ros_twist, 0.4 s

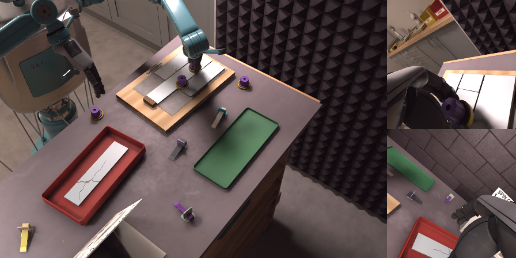R 508 -27 250, 0 0 -100, 100 0 0, 96, tips 15 -12 123, 21 106 124, 4 106 125. L 544 355 75, -2 1 -100, 85 -53 -2, 39, tips 15 -17 124, 24 -71 126, 7 -71 125. Base. Camera 1367 -391 1130, -46 41 -79, 69 72 -3

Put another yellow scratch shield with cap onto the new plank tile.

right_twist: {linear: {x: 0.000, y: 0.000, z: 0.000}, angular: {x: 0.00, y: 0.00, z: 0.00}}
right_gripper: {position: 0.096}
right_thumb: {thumb_x: 0.000, thumb_y: 0.000, thumb_z: 0.000}
right_index: {index_x: 0.000, index_y: 0.000, index_z: 0.000}
right_middle: {middle_x: 0.000, middle_y: 0.000, middle_z: 0.000}
left_twist: {linear: {x: -0.002, y: 0.001, z: -0.020}, angular: {x: 0.00, y: 0.00, z: 0.00}}
left_gripper: {position: 0.024}
left_thumb: {thumb_x: 0.000, thumb_y: 0.000, thumb_z: 0.000}
left_index: {index_x: 0.000, index_y: 0.000, index_z: 0.000}
left_middle: {middle_x: 0.000, middle_y: 0.000, middle_z: 0.000}
cmd_vel: {linear: {x: 0.000, y: 0.000}, angular: {z: 0.000}}
